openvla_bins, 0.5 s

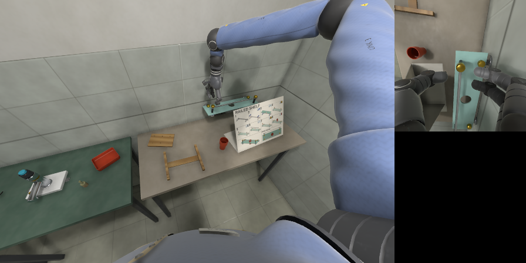R 112 -213 897, 2 67 74, -34 -69 64, 50, tips 0 -37 160, 15 36 161, -15 35 162. Base. Camera 780, 0 -68 -74

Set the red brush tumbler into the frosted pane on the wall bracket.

128 125 125 128 120 117 84 128 128 128 128 128 128 128 128 128 128 128 128
